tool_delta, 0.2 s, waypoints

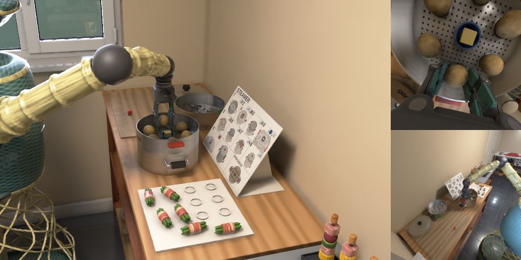R -110 780 1623, 0 100 1, -96 0 -28, 45. Base. Camera 927, 1 45 89, 100 -3 0

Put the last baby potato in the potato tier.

R499501510500500500498 B500500500
